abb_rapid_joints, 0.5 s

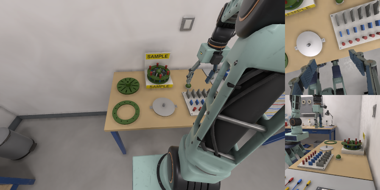R joints 9 9 -20 104 3 68 -28, 408 -189 1075, 0 0 -100, -3 -100 0, 90. Torso joints 330. Base. Camera -3 130 1462, 65 -4 -76, -6 -100 0
MoveAbsJ [8.6,8.8,-19.8,103.8,3.0,68.0,-27.8], vmax, fine, tool0;
g_MoveTo 90.5;
Set_torso [330.0];
Set_base [0.0,0.0,0.0];

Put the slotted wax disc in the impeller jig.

MoveAbsJ [-1.6,16.2,-13.7,100.3,4.3,63.8,-9.0], vmax, fine, tool0;
g_MoveTo 67.9;
Set_base [-0.1,0.0,0.0];
